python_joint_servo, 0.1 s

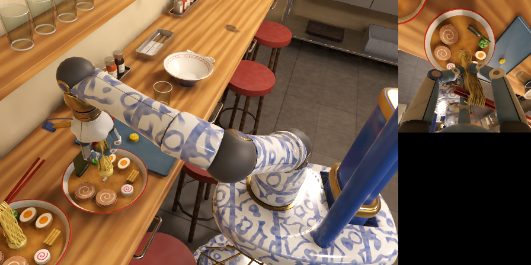R joints -57 58 -91 81 50 94 78, 538 72 1071, -5 -14 -99, -25 -96 15, 11, tips 0 -9 145, 15 8 146, -14 7 146. Torso joints 533. Base. Camera 324 642 1721, -3 -72 -69, -99 -7 11
arm.servo_j([-0.988, 1.015, -1.581, 1.409, 0.870, 1.645, 1.369])
arm.gripper.move(0.011)
arm.move_thumb(0.000, -0.009, 0.145)
arm.move_index(0.015, 0.008, 0.146)
arm.move_middle(-0.014, 0.007, 0.146)
torso.move(0.533)
base.move(0.000, 0.000, 0.000)

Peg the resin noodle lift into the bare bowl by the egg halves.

arm.servo_j([-0.983, 1.023, -1.568, 1.408, 0.886, 1.634, 1.385])
arm.gripper.move(0.000)
arm.move_thumb(0.000, 0.000, 0.140)
arm.move_index(-0.001, 0.000, 0.137)
arm.move_middle(0.002, -0.001, 0.137)
